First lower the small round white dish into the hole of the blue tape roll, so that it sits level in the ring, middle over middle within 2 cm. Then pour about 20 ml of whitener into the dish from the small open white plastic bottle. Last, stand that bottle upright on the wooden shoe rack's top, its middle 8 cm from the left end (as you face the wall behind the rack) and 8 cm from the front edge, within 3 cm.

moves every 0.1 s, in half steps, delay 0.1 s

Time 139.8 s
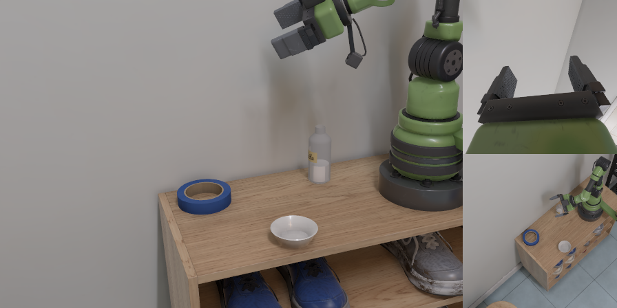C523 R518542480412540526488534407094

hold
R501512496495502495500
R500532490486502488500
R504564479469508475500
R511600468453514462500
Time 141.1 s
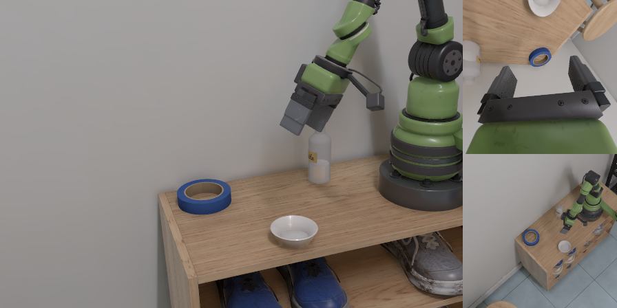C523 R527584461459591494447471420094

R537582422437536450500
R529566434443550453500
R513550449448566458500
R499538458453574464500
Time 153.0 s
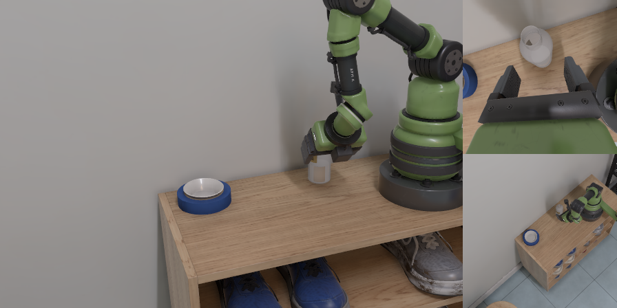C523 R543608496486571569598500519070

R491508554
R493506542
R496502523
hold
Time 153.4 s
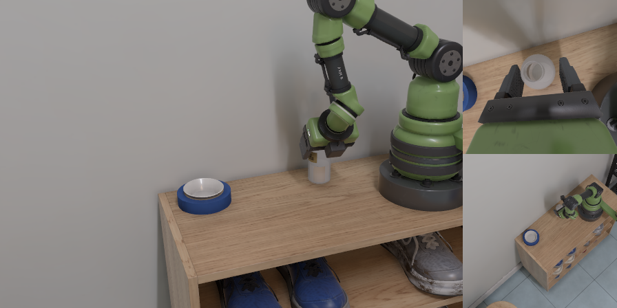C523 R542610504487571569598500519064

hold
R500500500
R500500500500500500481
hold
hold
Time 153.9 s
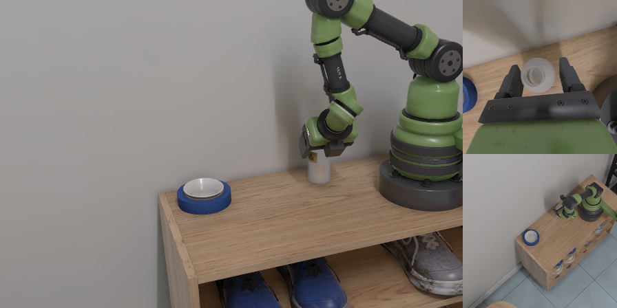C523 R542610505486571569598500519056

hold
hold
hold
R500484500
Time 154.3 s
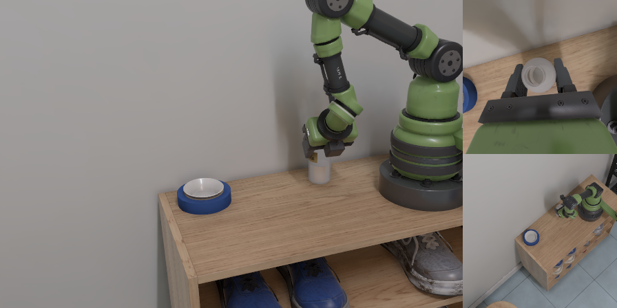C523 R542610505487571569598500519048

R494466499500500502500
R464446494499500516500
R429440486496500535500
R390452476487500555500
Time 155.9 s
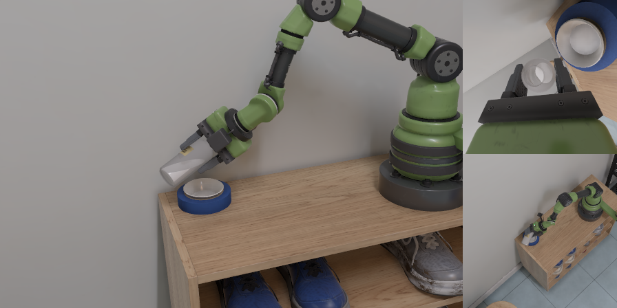C523 R473603481421560513555579474048

R466536469474496502500
R485526484
R497514492494498501500
hold
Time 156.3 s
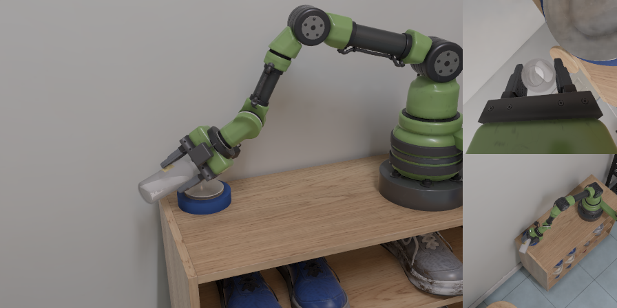C523 R465609474419558500554574460048

hold
hold
hold
hold
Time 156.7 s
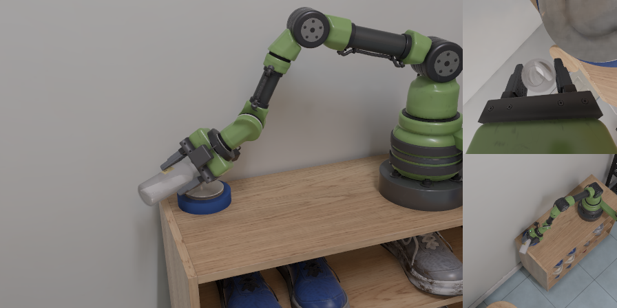C523 R465610474419558499554574460048

hold
hold
R498502502492506499500
R497504505484510501500
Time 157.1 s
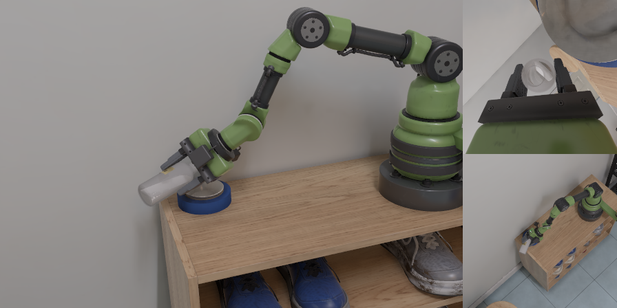C523 R465610474419558499554574460048

R495506509474518501500
R493506509467524500500
R492506512462528501500
R492506512462528501500
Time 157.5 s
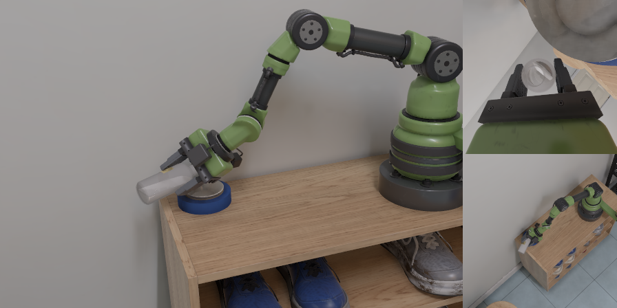C523 R465611475419558499549568446048

R494506513462528501500
R496504513464526500500
R496502511467522500500
R497500509476516500500
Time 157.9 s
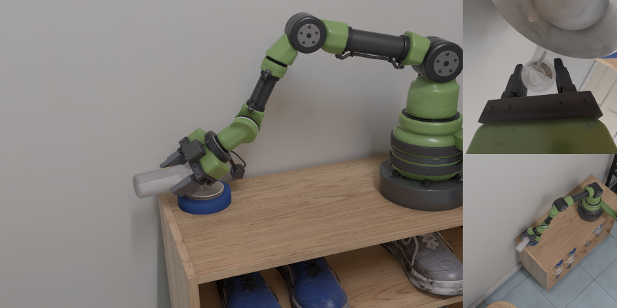C523 R463612477418558499538552424048

hold
hold
hold
R500500500
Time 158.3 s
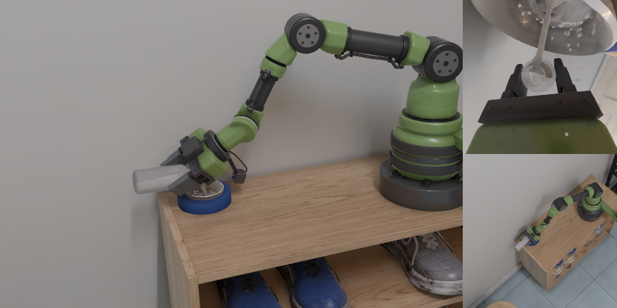C523 R463612478418558499532544416048

hold
hold
hold
hold
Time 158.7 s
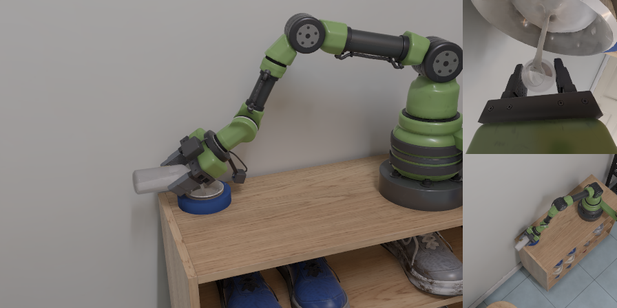C523 R463612478418558499532544416048

hold
hold
hold
R501498496512490500500
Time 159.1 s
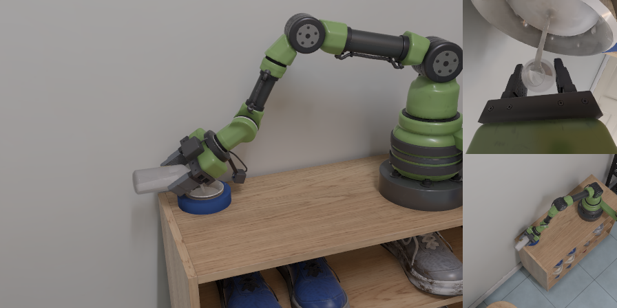C523 R463612478418558499532544416048

R504498489528480499500
R507496484545468500500
R509492482555462501500
R509482482559458500500
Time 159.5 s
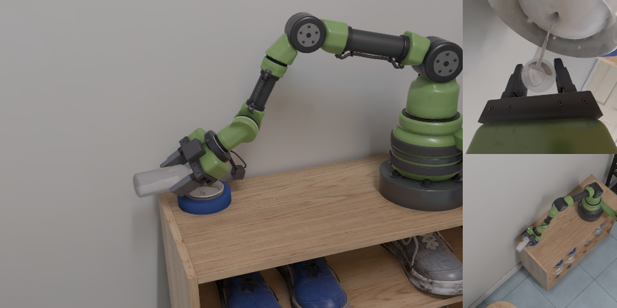C523 R464612476419558499540555427048

R511476480559458500500
R516476475559458498500
R521480468560458496500
R526486461562458495500
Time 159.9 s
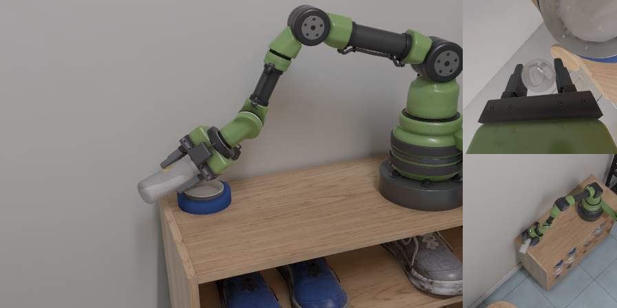C523 R466609473419559499555575463048

R527490459562456493500
R527494459562454493500
R525494459562454493500
R525496459562454493500
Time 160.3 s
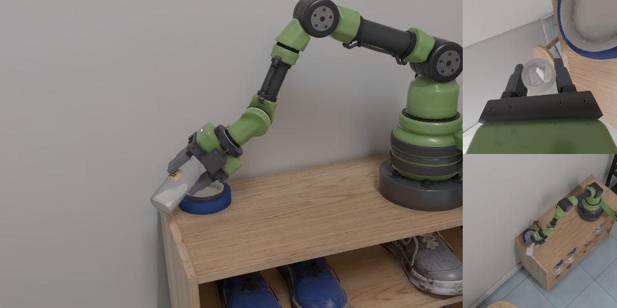C523 R470606466421562500561579508048

R525494459559454492500
R527494459559452492500
R527494459559452492500
R527494459559450492500
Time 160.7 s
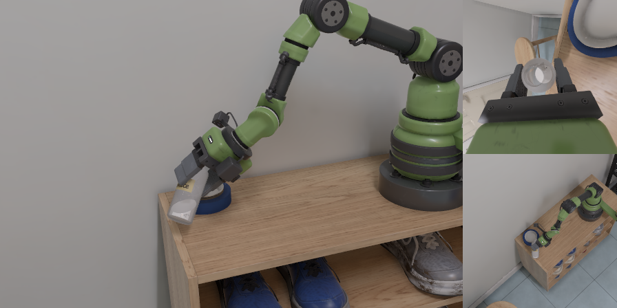C523 R475605459424565501556565552048

R528494461557450492500
R528494461557450492500
R526496461556450492500
R524498461551454491500
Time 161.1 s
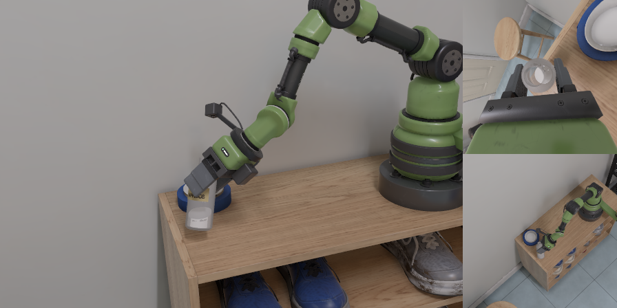C523 R480604452426568502537537585048

R522500466545458492500
R520508472539464493500
R514518477532470495500
R508528486520480497500
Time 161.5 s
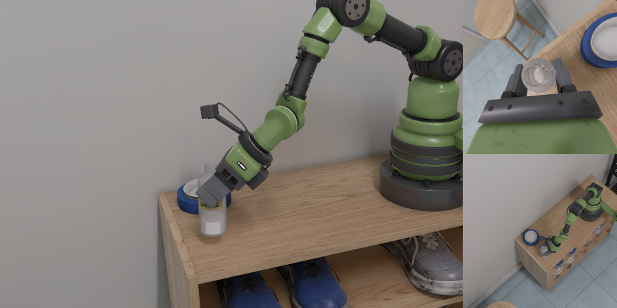C523 R484604445429570503513509599048

R503532493
R502524498
hold
hold
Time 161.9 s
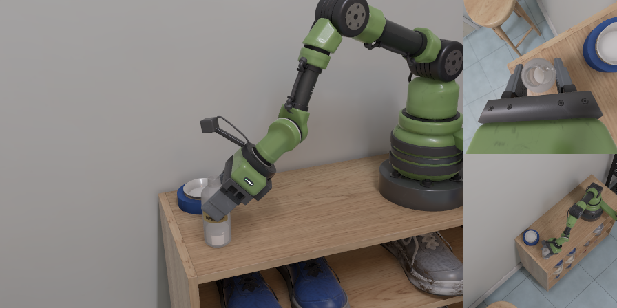C523 R485609444430571503504500600048

hold
R500500502502500500530
hold
R500500500
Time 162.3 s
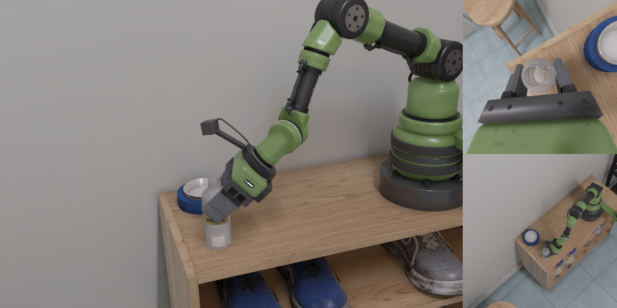C523 R485610444430571503504500600056

hold
R502500500
R512496500
R524488500
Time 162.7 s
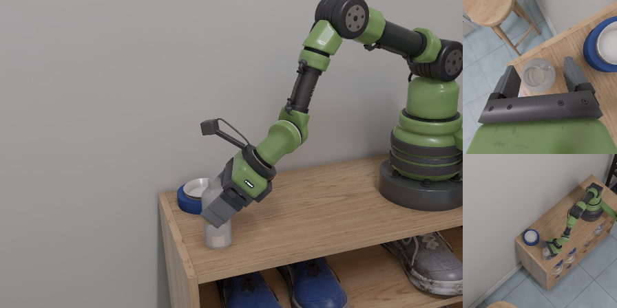C523 R486610444430571503504500600078

R548476498
R568464496
R583450496
R583442496
